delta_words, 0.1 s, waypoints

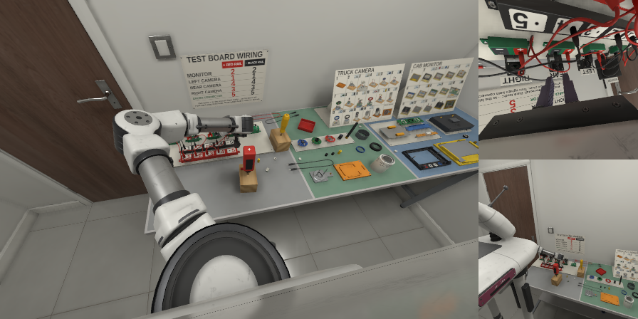R -96 544 626, -52 58 62, -76 0 -65, 19. Base. Head -11 52. Camera 654, 0 79 61, 100 0 0

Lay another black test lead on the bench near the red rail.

R right 3 up 37 near 3 tipaway 0 B500500500 E504499
